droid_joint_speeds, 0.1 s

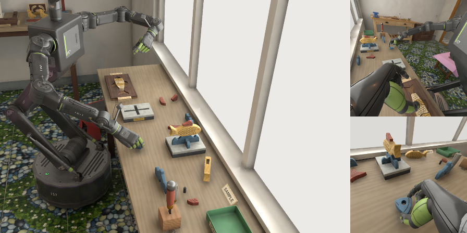R joints 63 58 -88 72 84 -18 42, 605 -354 32, 17 48 -86, 95 -30 2, 27, tips 16 19 124, 15 75 125, 6 45 62, -10 42 56, -22 41 51. L joints 83 67 -84 89 144 -88 -31, 366 257 250, -65 -28 -70, -39 92 -1, 43, tips 15 -7 124, 15 -87 125, 6 -43 74, -10 -40 66, -21 -39 59. Torso joints 378. Base. Camera 1111 -1694 1105, -20 82 -54, 96 26 4

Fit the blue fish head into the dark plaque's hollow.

[0.07, 0.08, -0.03, 0.21, -0.32, -0.05, 0.37, 0.88, 0.000, 0.000, 0.000, 0.000, 0.000, 0.000, 0.000, 0.000, 0.000, 0.000, 0.000, 0.000, 0.000, 0.000, 0.000, 0.00, 0.00, 0.00, 0.00, 0.00, 0.00, 0.00, 0.55, 0.000, 0.000, 0.000, 0.000, 0.000, 0.000, 0.000, 0.000, 0.000, 0.000, 0.000, 0.000, 0.000, 0.000, 0.000, 0.000, 0.000, 0.000, 0.00]
